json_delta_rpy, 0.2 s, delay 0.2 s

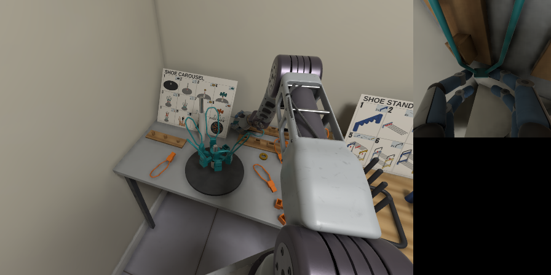R 1006 -277 -8, 75 8 -66, -52 69 -50, 28, tips 18 -24 146, 18 20 145, -18 24 146, -18 -24 147. Base. Head -19 44. Camera 251 163 698, 68 -23 -69, -32 -95 0

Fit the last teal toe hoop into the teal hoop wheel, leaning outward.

{"arm": {"grip": 0.17, "index": {"index_x": 0.0, "index_y": 1.1, "index_z": 0.0}, "ring": {"ring_x": 0.0, "ring_y": 2.7, "ring_z": 0.0}}}
